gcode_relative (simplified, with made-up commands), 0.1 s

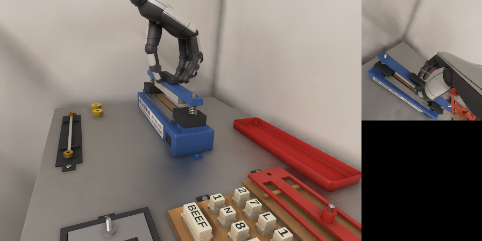R 676 46 145, 0 0 -100, 97 -24 0, 36, tips 21 38 176, 30 95 178, 6 95 178, -18 96 173, -39 98 155. Base. Camera 270 -430 266, 64 67 -38, 73 -68 5

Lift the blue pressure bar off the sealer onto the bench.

G91 G1 X0.0 Y0.0 Z0.0 A0.0 B0.0 C0.0 S27.5
